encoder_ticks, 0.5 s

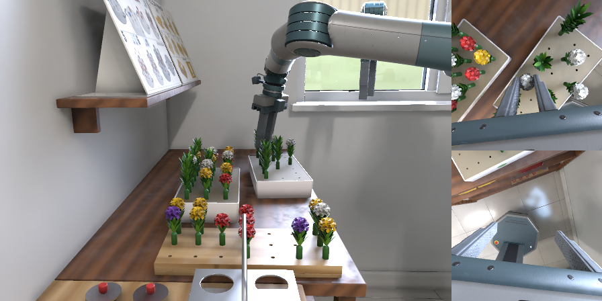R joints 107 28 -82 128 -69 93 -78, 412 -78 301, 0 0 -100, 0 -100 0, 128. L joints 101 30 -109 94 89 -69 50, 693 145 147, 20 -5 -98, -24 -97 0, 30. Torso joints 657. Base. Camera 201 1231 401, 49 -84 -23, -86 -50 -1
3269,2368,1113,3508,1268,3106,1157,128,3199,2394,811,3121,3062,1267,2620,30,657,0,0,2048

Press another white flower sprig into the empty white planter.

3268,2368,1113,3507,1267,3106,1157,128,3184,2393,808,3117,3051,1277,2621,20,657,0,0,2048
